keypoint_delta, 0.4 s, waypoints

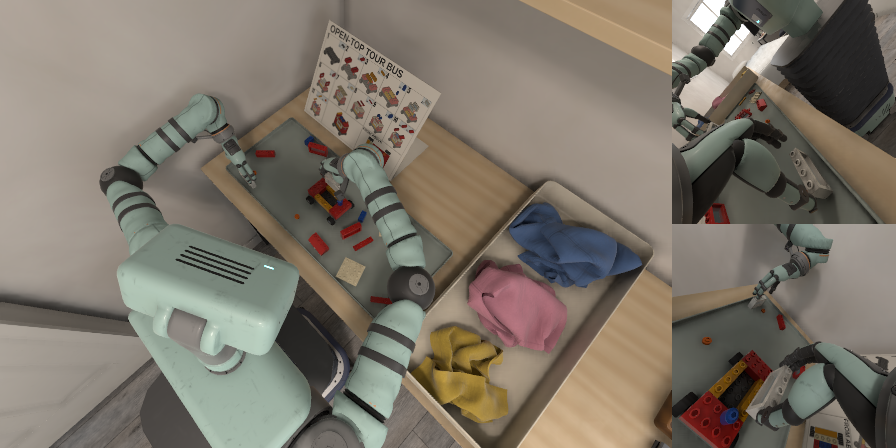R -39 777 461, 0 100 0, -68 0 74, 58, tips 13 5 105, 20 76 105, 6 76 105. L -324 827 535, 0 100 0, -66 0 75, 74, tips 12 4 105, 20 -82 105, 5 -82 106. Base. Camera 897, -4 92 39, 100 4 0

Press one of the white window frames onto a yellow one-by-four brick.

R499523500492500511511500489t501518499i499491500m500491499 L500500500497500503503500496t500501500i500500500m500500500 B500500500
